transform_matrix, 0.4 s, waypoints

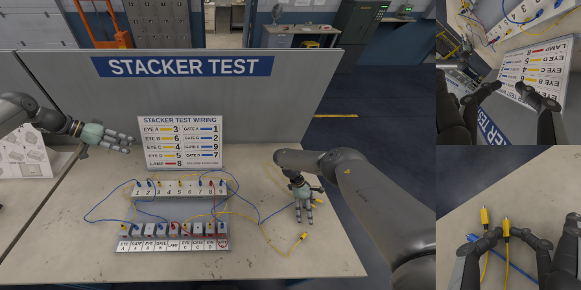R 505 -439 16, -30 -54 -79, -86 51 -3, 9, tips 0 -17 143, 23 97 134, 0 9 143, -23 103 129. L 615 365 314, 22 -73 -65, 61 62 -49, 23, tips 0 21 145, 23 -102 129, 0 -19 147, -23 -99 133. Base. Head 0 45. Camera 137 3 789, 70 0 -71, 0 -100 0
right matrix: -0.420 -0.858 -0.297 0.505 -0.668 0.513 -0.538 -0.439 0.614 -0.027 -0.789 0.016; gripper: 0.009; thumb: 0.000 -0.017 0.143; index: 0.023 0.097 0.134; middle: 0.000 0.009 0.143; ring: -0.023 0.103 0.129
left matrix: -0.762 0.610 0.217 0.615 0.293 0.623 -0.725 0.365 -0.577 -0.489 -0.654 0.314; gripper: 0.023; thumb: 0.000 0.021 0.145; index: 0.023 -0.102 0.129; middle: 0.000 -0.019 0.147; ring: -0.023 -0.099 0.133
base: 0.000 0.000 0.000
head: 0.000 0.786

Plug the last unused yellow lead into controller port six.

right matrix: -0.421 -0.858 -0.295 0.504 -0.670 0.514 -0.536 -0.438 0.611 -0.028 -0.791 0.011; gripper: 0.000; thumb: 0.000 -0.003 0.138; index: 0.023 0.087 0.140; middle: 0.000 -0.007 0.136; ring: -0.023 0.093 0.137
left matrix: -0.762 0.610 0.217 0.615 0.294 0.624 -0.724 0.365 -0.577 -0.488 -0.655 0.314; middle: 0.000 -0.020 0.147; ring: -0.023 -0.102 0.129
